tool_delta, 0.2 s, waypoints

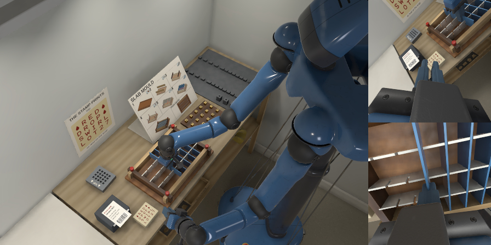R -50 1504 900, 4 100 7, 59 -8 81, 3. L -46 1328 584, -48 57 67, 83 55 12, 10. Base. Camera 1580, 1 79 62, 100 -2 0

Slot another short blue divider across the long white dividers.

R500500502507500500497 L500500500 B500500500
